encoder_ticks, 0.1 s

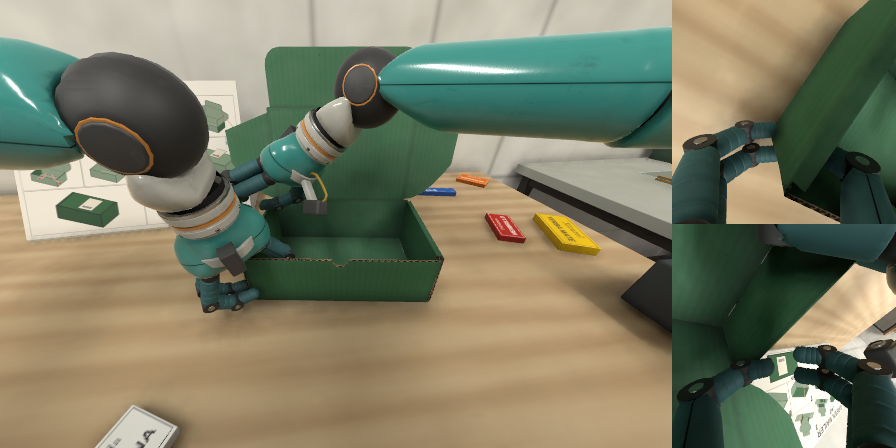R joints 72 28 -65 84 76 -43 -66, 508 132 99, 18 71 -68, -67 59 44, 18, tips 0 -18 130, 12 17 130, -12 17 130. L joints 67 49 -75 117 52 -77 -153, 414 110 20, 26 -6 -96, 51 -84 19, 4, tips 0 9 127, 12 -14 133, -12 -8 128. Torso joints 476. Base. Head 0 33. Camera 197 0 270, 84 0 -55, 0 -100 0
2864,2366,1314,3005,2915,1561,1297,18,0,-18,130,12,17,130,-12,17,130,2806,2606,1200,3377,2636,1168,305,4,0,9,127,12,-14,133,-12,-8,128,476,0,0,2048,2048,2424

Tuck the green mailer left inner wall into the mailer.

2860,2364,1313,3002,2915,1563,1293,19,0,-18,129,12,17,130,-12,17,131,2806,2606,1200,3377,2635,1169,305,0,0,4,124,12,-10,131,-12,-6,126,476,0,0,2048,2048,2424
